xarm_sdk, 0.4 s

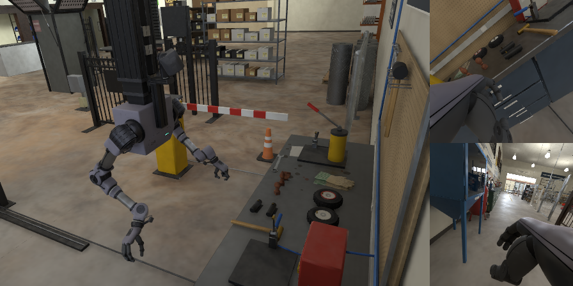R 161 -399 93, 41 -25 -88, -23 -96 17, 39, tips 15 20 124, 23 74 125, 5 74 125, -13 74 122, -34 75 109. L 229 434 69, 0 0 -100, -100 -5 0, 20, tips 16 -22 108, 23 -71 110, 5 -43 75, -11 -40 66, -27 -37 60. Base. Camera 1041 -1204 1196, -42 81 -42, 90 44 -5
right.set_servo_cartesian([160.7, -399.0, 92.8, 168.9, -26.5, -8.3])
right.set_gripper_position(341)
right.move_thumb(15.0, 20.3, 123.9)
right.move_index(22.9, 73.6, 125.5)
right.move_middle(5.0, 74.0, 125.0)
right.move_ring(-13.2, 74.1, 121.8)
right.move_little(-33.9, 74.7, 109.3)
left.set_servo_cartesian([228.8, 434.2, 68.9, 179.9, -0.1, -86.9])
left.set_gripper_position(174)
left.move_thumb(15.7, -22.4, 108.0)
left.move_index(23.1, -70.7, 109.5)
left.move_middle(5.0, -43.4, 74.7)
left.move_ring(-11.3, -40.3, 66.1)
left.move_little(-27.0, -37.3, 59.7)
base.move(0.0, 0.0, 0.0)

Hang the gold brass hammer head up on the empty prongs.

right.set_servo_cartesian([160.4, -398.7, 92.6, 168.9, -26.5, -8.3])
right.set_gripper_position(339)
right.move_thumb(15.3, 20.8, 124.2)
right.move_index(22.9, 73.3, 125.5)
right.move_middle(5.0, 73.9, 125.0)
right.move_ring(-13.5, 73.9, 121.8)
right.move_little(-34.0, 74.5, 109.3)
left.set_servo_cartesian([228.9, 434.1, 68.9, 179.9, -0.1, -86.8])
left.move_thumb(15.6, -22.3, 108.0)
left.move_index(23.0, -70.8, 110.0)
left.move_middle(5.0, -43.4, 75.0)
left.move_ring(-11.3, -39.7, 65.5)
left.move_little(-27.2, -37.2, 59.7)
base.move(10.0, 9.9, 0.3)
